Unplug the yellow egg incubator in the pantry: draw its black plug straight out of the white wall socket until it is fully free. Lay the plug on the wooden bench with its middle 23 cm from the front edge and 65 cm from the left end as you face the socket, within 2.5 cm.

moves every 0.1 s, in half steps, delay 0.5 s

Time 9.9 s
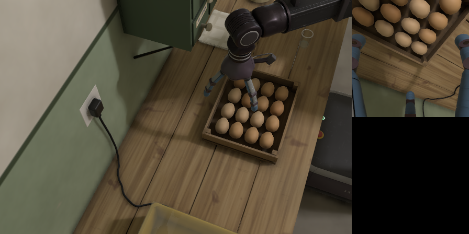C558 R537739426500600500462500408142t500418647i571541647m429541647e560677434

hold
R501500498502498501500t500506500i495497500m505497500
R503500495506496505500t500512500i490494500m510494500
R506498489513492509500t500511500i490494500m510494500
R508496484519486515500t500509499i491495499m509495499
R509492478524482519500t500506500i491495500m509495500
R509488475527480521500t500505500i490495500m510495500
R505484473529478522500t500506500i490494500m510494500
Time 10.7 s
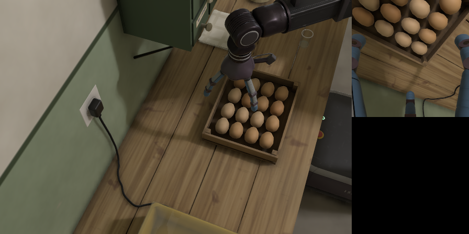C558 R537739426500600501462500407140t500422647i568539647m432539647e561677434

R499478472531478523500t500507500i496498500m504498500
R493474469530478525500t500508500i496498500m504498500
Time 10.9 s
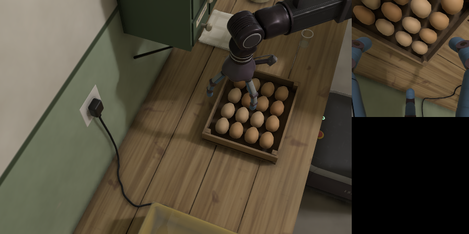C558 R537739425496600505465503406124t500430647i560535647m440535647e564677430

R493470467530478525500t500508500i497498500m503498500
R489466465531478523500t500501501i492495500m508495500
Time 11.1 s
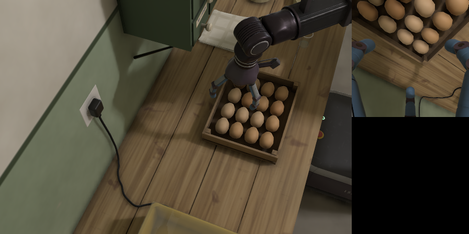C558 R538738423489599512470509405113t500434647i555532647m445532647e568677424

R486462463531478523500t500515499i474485495m526485495
R483460459531478523500t500501500i501500500m499500500
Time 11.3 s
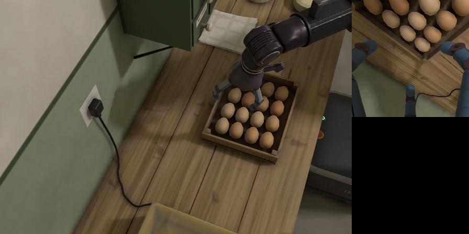C558 R538736421482596520476516404101t500438647i549528647m451528647e573677418

R479456458528478524500t500500499
R479452455528478524500
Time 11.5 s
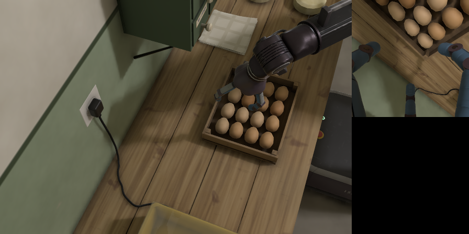C558 R537734418473592528481523405096t500443647i548528647m452528647e577677412

R475448453529480522500
R475444449531478523500
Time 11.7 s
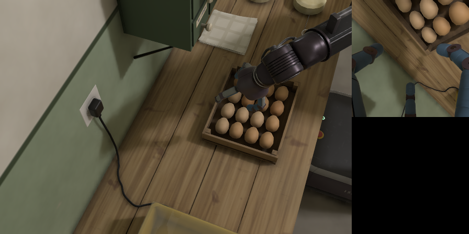C558 R536731415464587534486531406088t500444647i543525647m457525647e580677406

R472442445531478523500
R472440442530478525500
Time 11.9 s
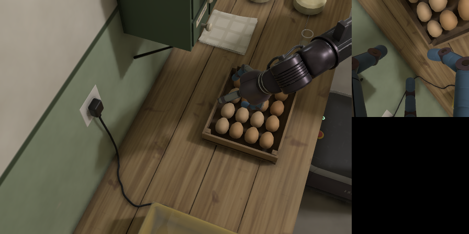C558 R534727412455580540490539409073t500450647i536521646m464521646e583677401

R471438439530478525500
R468436436530478525500
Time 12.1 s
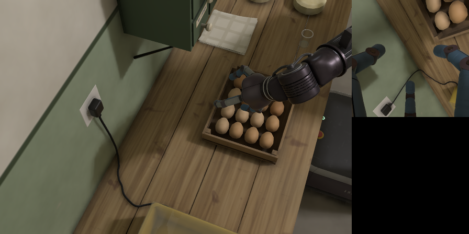C558 R532722408447573543493547412088t500447646i545526647m455526647e585677395

R469436434531478523500
R469434430531478523500
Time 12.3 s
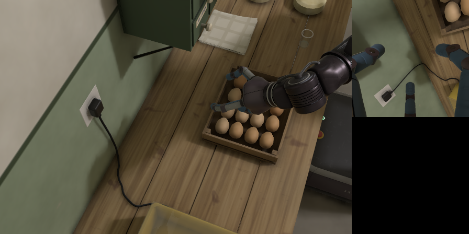C558 R529717403439565546495555416090t500447646i546526647m454526647e586677390

R469434425530478525500
R469434425528478524500
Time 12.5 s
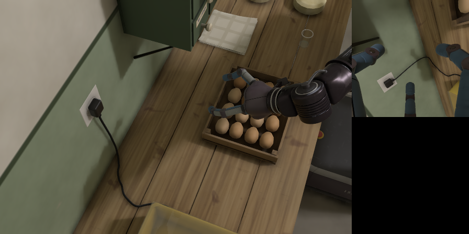C558 R526711398431556547496562421090t500447646i546526647m454526647e587677384

R471436426526480523500
R476446438524484519500
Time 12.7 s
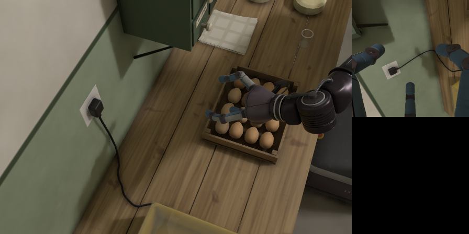C558 R523705392424546547497569427090t500447646i546526647m454526647e588677379

R481460454518488514500
R490476472511492508500
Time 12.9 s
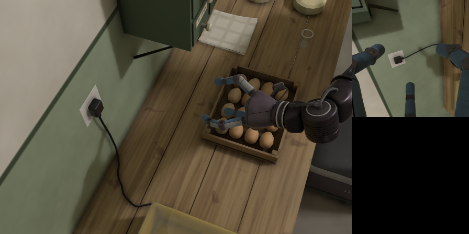C558 R520699385418536545496575434090t500447646i546526647m454526647e588677374

hold
hold
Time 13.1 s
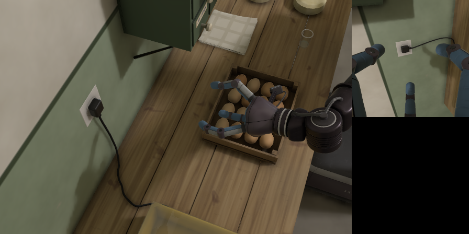C558 R517693378413526542495580441090t500447646i546526647m454526647e588677369

R500498500
hold
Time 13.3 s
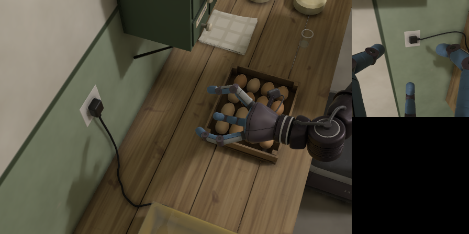C558 R515688372410518540493584447090t500447646i546526647m454526647e587677366

hold
R500504500
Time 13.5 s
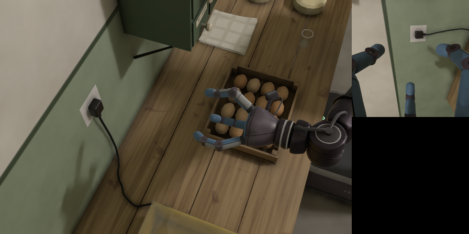C558 R514686370409515538492586449090t500447646i546526647m454526647e587677365

R500514500e500516500
R500530500e500532500
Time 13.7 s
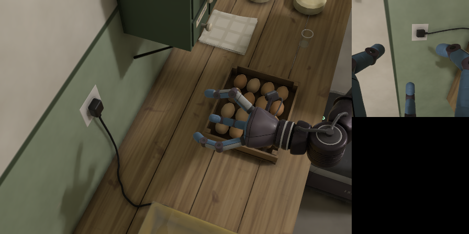C558 R514686370409514538492586449090t500447646i546526647m454526647e587677365

R500546500e499544502
R500560500e499552502
R499566502e499554502
R499564502e499554502
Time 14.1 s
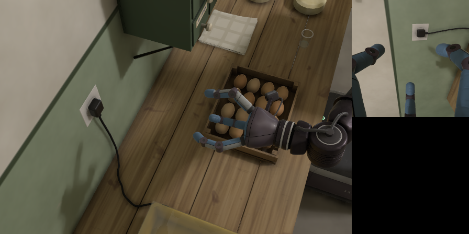C558 R514686370409514538492586449090t500447646i546526647m454526647e587678365

R500560500e499552502
R500558500e502552501
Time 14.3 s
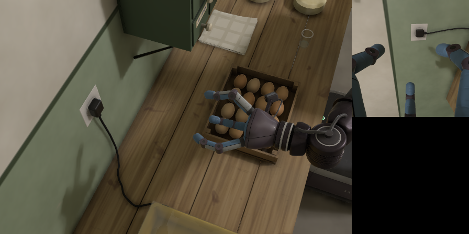C558 R514690370409514538492586449090t500447646i546526647m454526647e587682365

R500558500e502552501
R502558501e502552501
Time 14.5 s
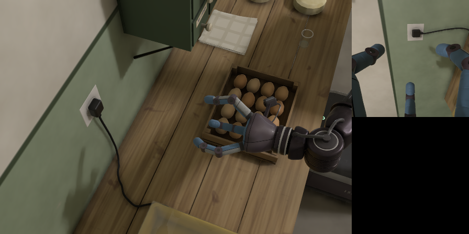C558 R514694370409515538493586449090t500447646i546526647m454526647e587687365

R502558501e502552501
R500554500e502552501
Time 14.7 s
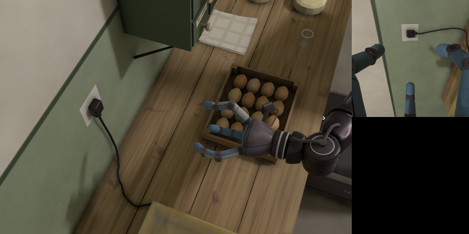C558 R514701370409516538493586449090t500447646i546526647m454526647e587692365

R500546500e500552500
R500532500e500538500
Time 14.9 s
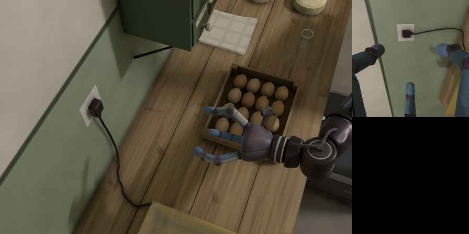C558 R514705370409516538493586449090t500447646i546526647m454526647e587697365

hold
hold
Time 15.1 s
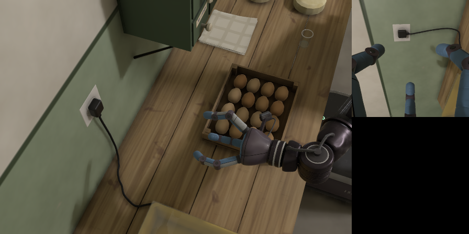C558 R514710370409516538493586449090t500447646i546526647m454526647e587702365

hold
R486496504501500503500t500505500i496498500m504498500
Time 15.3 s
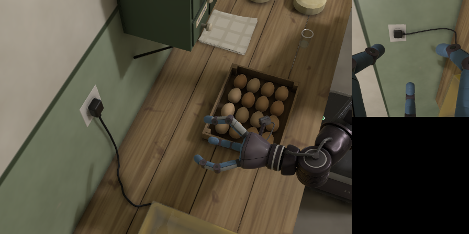C558 R514715370409515538493586449090t500447646i546526647m454526647e587707365

R471492507t500511500i491495500m509495500
R443486513503500506500t500512500i490494500m510494500
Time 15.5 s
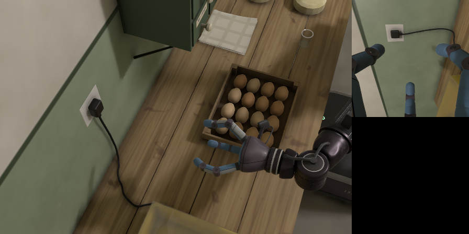C558 R514718370409514538492586449090t500447646i546526647m454526647e587709365

R422480520504500509500t500501500i499499500m501499500
R403478526503500511500t500511498i486492497m514492497
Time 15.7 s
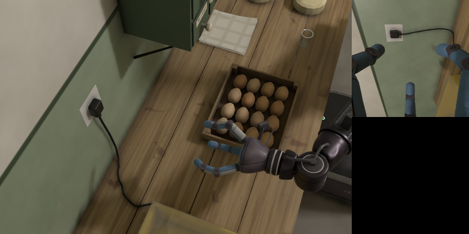C558 R514718370409514538492586449090t500447646i546526647m454526647e587709365

R395478528503500511500t500502500i498499500m502499500
R391480531504500509500t500507499i490495498m510495498
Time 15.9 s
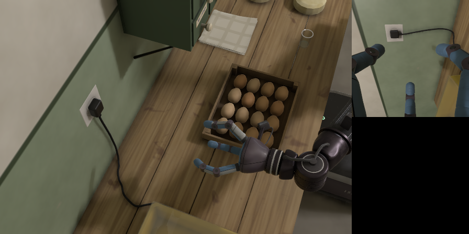C558 R513717370408514538492586449086t500450646i544525647m456525647e586709365

R390480533504500509500t500499501i502501501m498501501
R389484534503500508500
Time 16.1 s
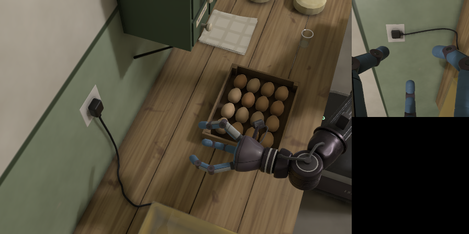C558 R508716371408511538490586450071t500458646i538522647m462522647e580709366

R390486537i503502501m497502501
R391490540502500505500
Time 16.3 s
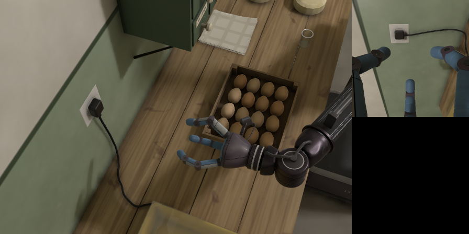C558 R499714374408508538487586451062t500461646i534519646m466519646e571709368

R395492540
R405494538
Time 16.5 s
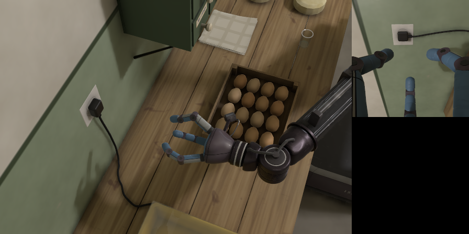C558 R489712376408505538485587452057t500462646i531518646m469518646e562709370

R417496533
R431498527
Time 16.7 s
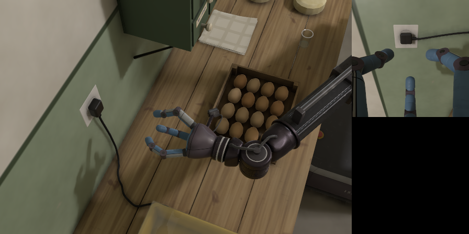C558 R479710380408502539483587453060t500461646i533519646m467519646e553709372

R442498524
R456500520
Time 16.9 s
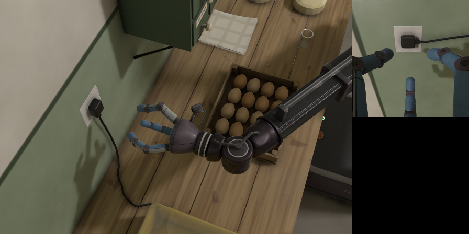C558 R469710383408501539481587453062t500461647i533519647m467519647e543709375

R464500517
R471500512
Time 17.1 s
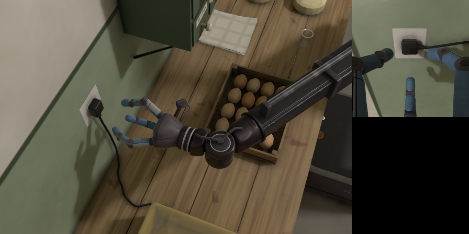C558 R460709387408500539481587454062t500461647i533519647m467519647e536709377

R477498508
R486498504
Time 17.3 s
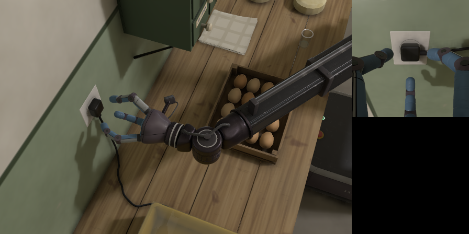C558 R454709389408500539481587454062t500461647i533519647m467519647e531709379

hold
hold
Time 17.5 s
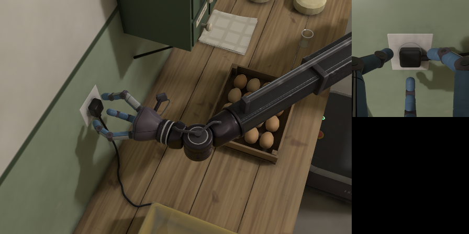C558 R450709391408500539481587454062t500461647i533519647m467519647e527709381

Rt500505500i496498500m504498500
hold
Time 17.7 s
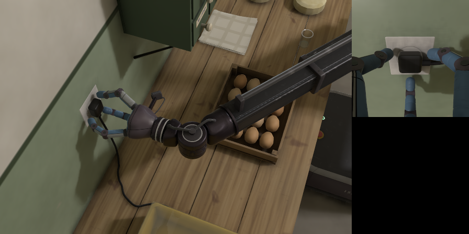C558 R447709392408500539481587454062t500461647i533519647m467519647e525709381

Rt500505500i496497500m504498500
Rt500505500i496497500m504497500
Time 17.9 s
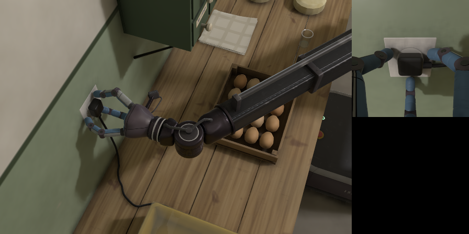C558 R446709392408500539481587454062t500461647i533519647m467519647e524709381

Rt500505500i496498500m504497500
Rt500505500i496498500m504498500
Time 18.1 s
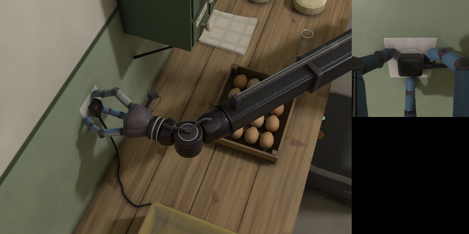C558 R446709392408500539481587454060t500462647i533519647m467519647e524709381

Rt500499500i496498500m504498500
Rt500499500i501500500m504498500
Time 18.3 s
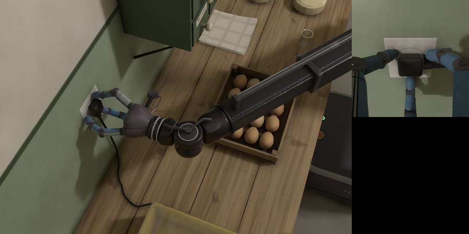C558 R446709392408500539481587454053t500466646i530517647m470518647e524709381

Ri501500500m504498500
Rm504498500
